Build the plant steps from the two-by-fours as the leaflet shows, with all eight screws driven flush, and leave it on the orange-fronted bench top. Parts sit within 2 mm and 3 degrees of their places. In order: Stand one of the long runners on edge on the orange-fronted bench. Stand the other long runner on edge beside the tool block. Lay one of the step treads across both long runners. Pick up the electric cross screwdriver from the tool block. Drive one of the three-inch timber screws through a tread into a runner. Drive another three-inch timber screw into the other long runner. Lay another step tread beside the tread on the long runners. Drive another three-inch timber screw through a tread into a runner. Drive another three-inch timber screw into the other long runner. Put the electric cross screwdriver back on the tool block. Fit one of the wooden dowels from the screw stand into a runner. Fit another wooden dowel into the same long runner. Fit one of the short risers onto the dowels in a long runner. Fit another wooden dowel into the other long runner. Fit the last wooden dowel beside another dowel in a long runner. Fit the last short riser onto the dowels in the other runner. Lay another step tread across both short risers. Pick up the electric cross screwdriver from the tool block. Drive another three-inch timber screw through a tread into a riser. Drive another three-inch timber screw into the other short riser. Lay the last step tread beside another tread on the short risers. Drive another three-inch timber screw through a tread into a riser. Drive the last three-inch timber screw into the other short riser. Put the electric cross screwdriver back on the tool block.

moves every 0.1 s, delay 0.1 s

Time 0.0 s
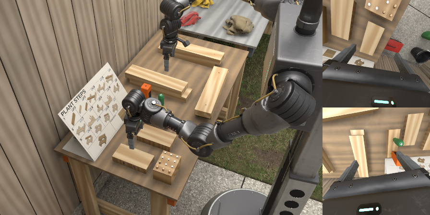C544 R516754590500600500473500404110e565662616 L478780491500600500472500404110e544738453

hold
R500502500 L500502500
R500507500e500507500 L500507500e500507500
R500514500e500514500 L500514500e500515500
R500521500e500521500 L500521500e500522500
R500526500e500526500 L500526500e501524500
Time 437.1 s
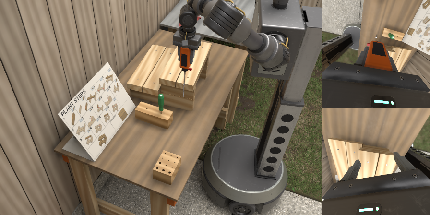C544 R555756682500600500600500505095e588665728 L532722556500600499408500540042e555639496

L513478568e497483557
L513482565e498487556
L511493558e496494550
L509504547
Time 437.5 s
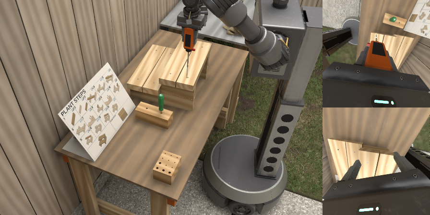C544 R555757682500600500600500505095e588665728 L538715582500600500408500540042e554632518

L505516529
L503522513
L500516502
L500507499
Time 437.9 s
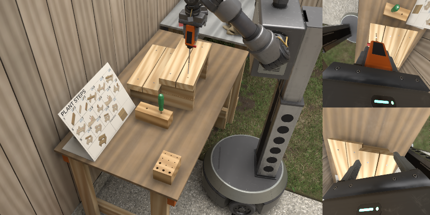C544 R555757683500600500600500505095e588665728 L540721592500600500408500540042e550634531

hold
hold
hold
hold
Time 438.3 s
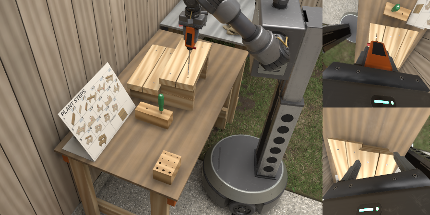C544 R555756682500600500600500505095e588665728 L540722592500600500408500540042e549636531

hold
L499499498
L500499498
hold
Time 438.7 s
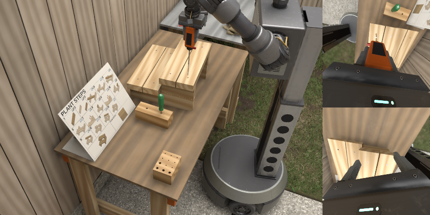C544 R555757682500600500600500505095e588665728 L539722592500600500408500540042e549636531

hold
hold
L500508500
L501517500
L501523499
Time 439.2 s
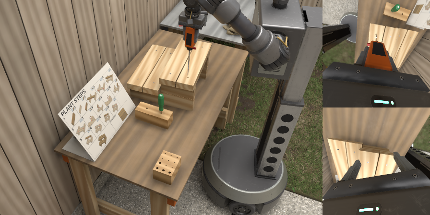C544 R555756682500600500600500505095e588665728 L539723592500600500408500540042e549636531

L500523500
L500520500
L501517500
L501511500
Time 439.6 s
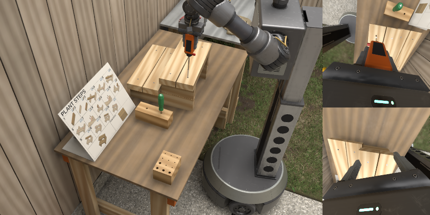C544 R555757682500600500600500505095e588665728 L539732592500600500408500540042e544641532

L501507500
hold
L500504499
hold
